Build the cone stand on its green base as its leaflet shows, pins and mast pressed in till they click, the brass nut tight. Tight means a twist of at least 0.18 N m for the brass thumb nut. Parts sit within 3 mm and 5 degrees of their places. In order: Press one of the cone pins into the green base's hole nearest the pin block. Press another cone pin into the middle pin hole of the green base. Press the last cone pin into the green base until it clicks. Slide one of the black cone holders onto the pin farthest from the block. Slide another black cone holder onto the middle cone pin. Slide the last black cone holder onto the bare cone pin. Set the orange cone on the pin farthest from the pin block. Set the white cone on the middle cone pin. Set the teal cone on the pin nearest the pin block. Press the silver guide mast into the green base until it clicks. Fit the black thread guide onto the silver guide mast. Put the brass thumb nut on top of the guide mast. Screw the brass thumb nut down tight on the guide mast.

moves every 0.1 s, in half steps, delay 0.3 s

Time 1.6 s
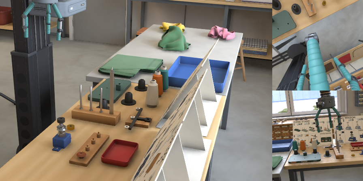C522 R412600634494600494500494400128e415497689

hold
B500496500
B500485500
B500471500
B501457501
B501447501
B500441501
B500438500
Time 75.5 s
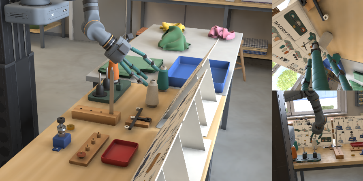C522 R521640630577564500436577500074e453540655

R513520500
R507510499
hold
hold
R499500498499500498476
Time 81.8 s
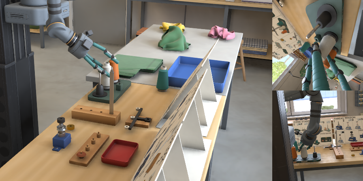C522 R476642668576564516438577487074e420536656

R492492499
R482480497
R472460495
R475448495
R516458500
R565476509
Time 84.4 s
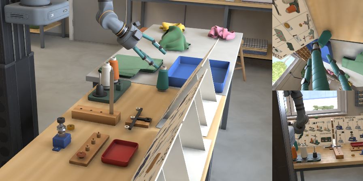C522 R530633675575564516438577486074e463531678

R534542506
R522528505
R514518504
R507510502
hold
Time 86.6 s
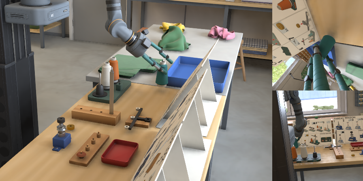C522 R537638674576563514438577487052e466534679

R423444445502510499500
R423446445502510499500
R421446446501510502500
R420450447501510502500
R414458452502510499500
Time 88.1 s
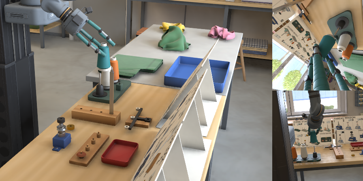C522 R471614645577563492438578506052e416510665

hold
hold
R497506505
R495514507
R495530507
R497546503
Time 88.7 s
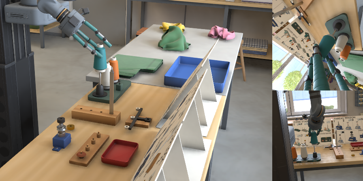C522 R470614645577563492437577506052e416510665

R500564500
R500574500
R498574501500500503500
R498566501
R498548501
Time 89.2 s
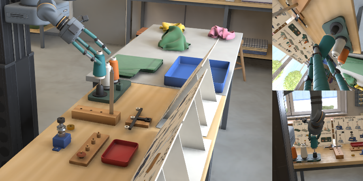C522 R470627646577563492437578506052e413524658

R500532500
R499520498
R500516500
hold
hold
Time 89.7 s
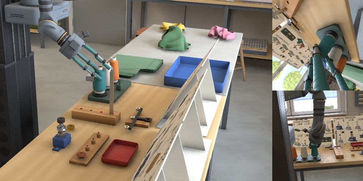C522 R470640646577563492437577506052e413534655

R500506500
hold
R500500500500500500500
hold
hold
hold
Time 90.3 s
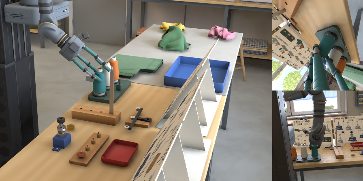C522 R469641646577563492437577506052e413536654

R500500500500500500522
hold
hold
hold
hold
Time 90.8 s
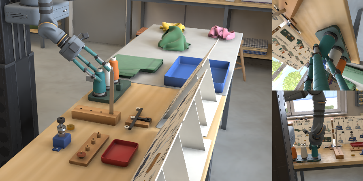C522 R469641646577563492437577506056e413536654

hold
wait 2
R493494501
R484484503
R473466502
R466450502500500500461
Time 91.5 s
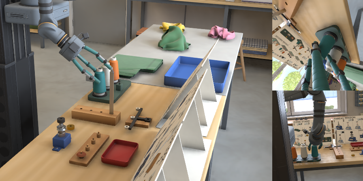C522 R469641647577563492437577506074e412535655

R470438501498498501500
R479432497494496502500
R493438467487494503500
R508450434481492503500
R517470411478492502500
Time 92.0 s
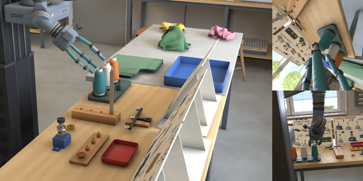C522 R462627647576564491436577504059e407521660

R519488398480492504500
R518500397481494503500
R518508397481494503500
R518518399481496503500
R519526401478496502500
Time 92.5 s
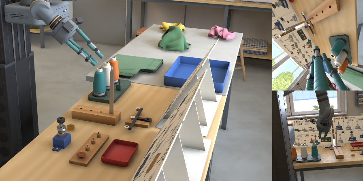C522 R465620624574565485433573486035e414518657

R516532409480496504500
R513534422483496504500
R509528445486498502500
R506520466
hold
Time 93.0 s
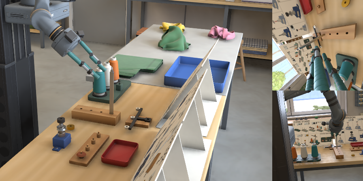C522 R469626602574565480432568472035e417527648

R500504497
hold
hold
R499500498498500501500
hold
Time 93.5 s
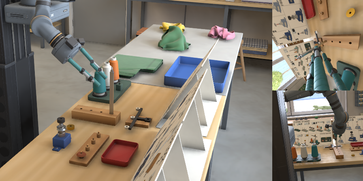C522 R470630595574564478432567468035e418533644

hold
hold
R509510498
R519522495
R538536489
R550544485498500501500
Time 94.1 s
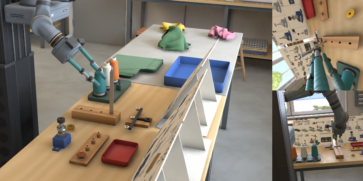C522 R470630595573564477432566468035e419534644

R550542485
R539532488
R528522493
R519516495
hold
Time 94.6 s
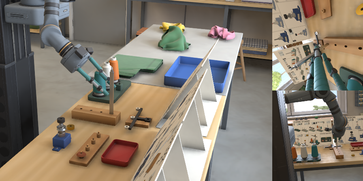C522 R481640592573564477432566467035e426543641

hold
hold
R500500500500500500465
hold
hold
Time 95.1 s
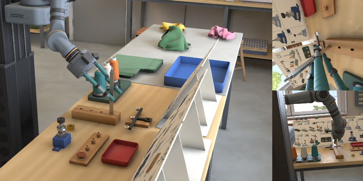C522 R484642591573564477432566467035e428546640

hold
hold
hold
hold
hold
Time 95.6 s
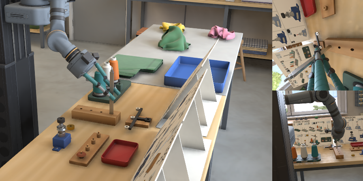C522 R484642591573564477432566468015e428546640

hold
hold
R500486500
R500472500
R500458500
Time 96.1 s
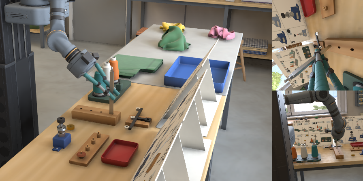C522 R484642591573564477432566468014e428546640

R500450500
R501446507500496500500
R501452517500490500500
R501468533500480500500
R503484547502470499500
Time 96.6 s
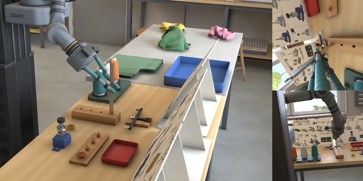C522 R484634591573564477432566468014e428539642

R503496557502464499500
R503498560502462499500
R504498561500462500500
R503498563500462500500
R504498564500460500500
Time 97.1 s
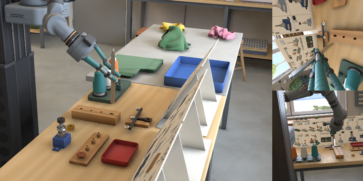C522 R484627602576565494441565453014e427533642

R503500563502460499500
R501500561502462499500
R503500563500462500500
R503498563500462500500
R501498564501462502500
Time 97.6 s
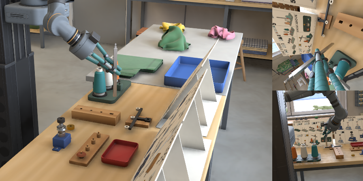C522 R485627619573565521461565435014e429533639

R500498562501462502500
R501498561500462500500
R501498561502462499500
R501498561502462499500
R500498560500462500500
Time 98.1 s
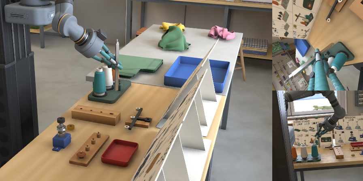C522 R486627634563566542482565426014e434532639

R499498561501462502500
R500498562501462502500
R500498560500464500500
R499498555500466500500
R500498550500468500500
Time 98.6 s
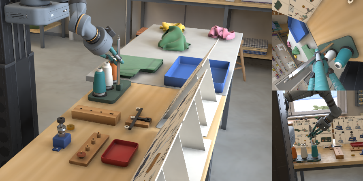C522 R486626650544565562508565425014e442533641

R499500537500476500500
R501500523503486500500
R498498510
R498498501
hold
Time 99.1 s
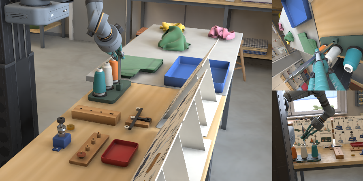C522 R486626664523566572530565431014e453533645

hold
hold
hold
hold
R502508499
R503518497
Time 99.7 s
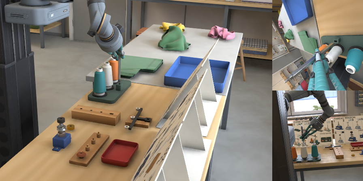C522 R486626665522565573531566432014e453533645

R503522497
R502520496
R502512496497500500500
hold
hold
hold
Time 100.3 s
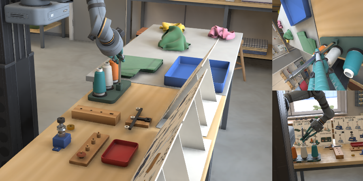C522 R487631664522565573531566432014e454537644

hold
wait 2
R498500501
R497502503
R498504501
R500506500
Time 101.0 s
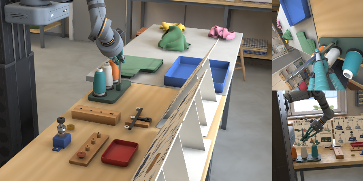C522 R487631664522566572531565431014e454537644

R500508500
R500510500
hold
R500502500
hold
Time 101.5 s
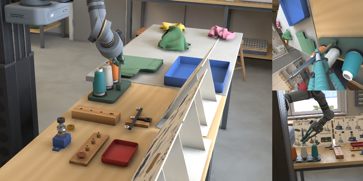C522 R486633664522566572531565431014e454538644

hold
R498502501
R498506501
R500510500
R500510500
R500510500
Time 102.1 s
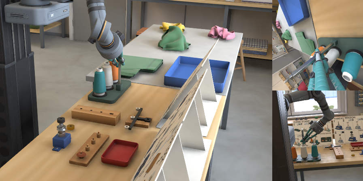C522 R486634664522566572531565431014e454539644

R500510500
R500512500
R500512500
R500510500
R500510500
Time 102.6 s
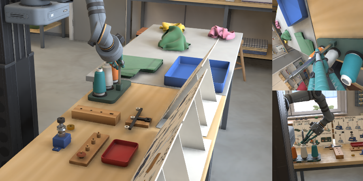C522 R486637664522566572531565431014e454541643

R498510501
R498512501
R500518500
R501522502
R502500499500500500500
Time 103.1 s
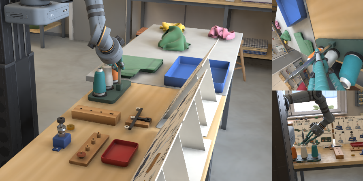C522 R486639664523565572531565431014e454544642

R500500500
hold
hold
hold
hold
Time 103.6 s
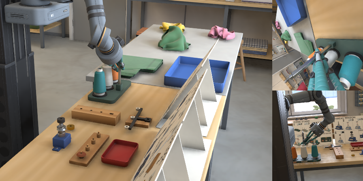C522 R486639664522565573531566431014e454544642

R500502503500498500521
hold
hold
hold
hold
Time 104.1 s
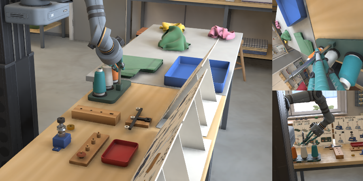C522 R486639665522565573532566432021e455544642

hold
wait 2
R497490490
R493480480
R489468465
R487460453500500500500
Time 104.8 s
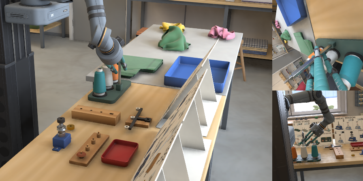C522 R486639664522565573532566432035e454544642

R490458444500506500500
R494466443504512502509
R505486449505522503500
R515504456507530505500
R521514459508536504500
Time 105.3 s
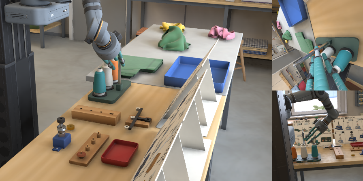C522 R484631654523566572530565431035e450540638

R522516458508538504500
R523516455507538505500
R521514457507538505500
R521514457507538505500
R521514457507538505500
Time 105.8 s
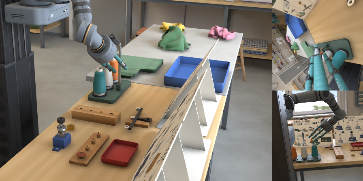C522 R488631641541562567506572430044e443546632

R520516455507536505500
R521516457507536505500
R521516457507538505500
R521514457505538506500
R520514455505538506500
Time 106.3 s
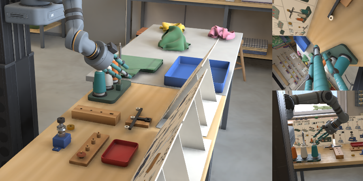C522 R493635629559560554480576438044e438550630

R520516455507538505500
R520516455507538505500
R521516457507536505500
R521516457507536505500
R518516456505538506500
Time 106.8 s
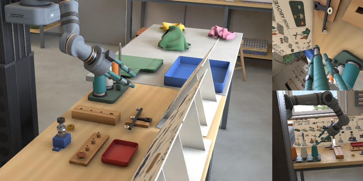C522 R498639618571560538459578453044e437552630

R518514456505538506500
R518514456505538506500
R518516456507538505500
R518518456507538505500
R518516456505538506500
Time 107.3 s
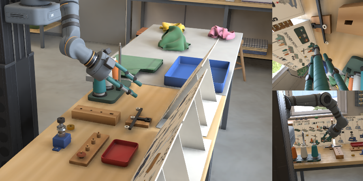C522 R504643605577562514442578477044e438554634

R520514458505536506500
R518514459507534505500
R516514463507532505500
R511510473504524505500
R508506485500514503500
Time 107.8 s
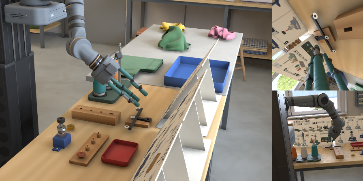C522 R509647593576565493435576504044e443556637

R502502493498506501500
hold
R500500500
hold
hold
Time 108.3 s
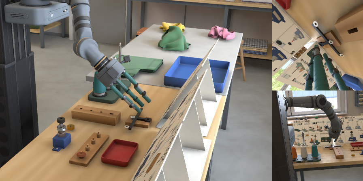C522 R511649588572567483435574516044e445556638

hold
hold
R507508499
R516516497501502502500
R525530495500502503500
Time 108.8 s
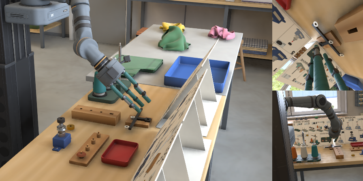C522 R511649588572567483435574516044e445556639

R529536491500502503489
R525536495500500503500
R515528496
R506522498
R503518500
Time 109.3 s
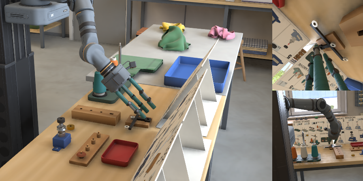C522 R517657587571569483433573517044e449564638

R500510500
hold
hold
R500504503500500500493
hold
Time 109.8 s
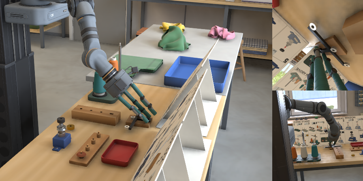C522 R518660587571569483433573516033e449568638

R501504502
hold
hold
R501504502501500502506
hold
hold
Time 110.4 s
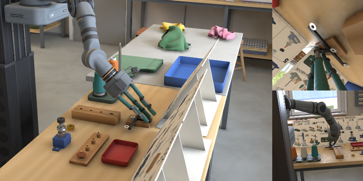C522 R517660587571568482434573516029e449568638

hold
R500490503
R500474503
R498454510
R495444522500500500500
R490434545
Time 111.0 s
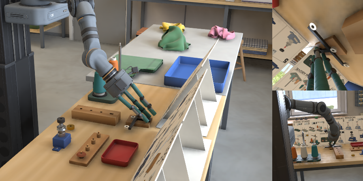C522 R517659587570569482433573516029e449565638

R488426564500502500500
R484420578
R484420584
R482420582503500500500
R484422581
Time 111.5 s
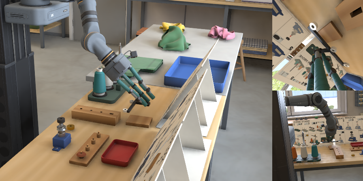C522 R515642597571568481434573517029e449545650

R482420582503500500500
R484420584
R482422582501500502500
R480424582
R472430585503500500500
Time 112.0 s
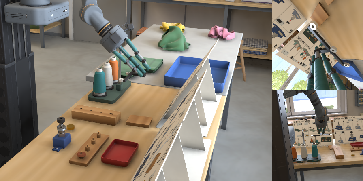C522 R511620619570568480435573518029e446521670

R463438590502500499500
R452450589
R442460590501502502500
R438476585
R439488577503500500500
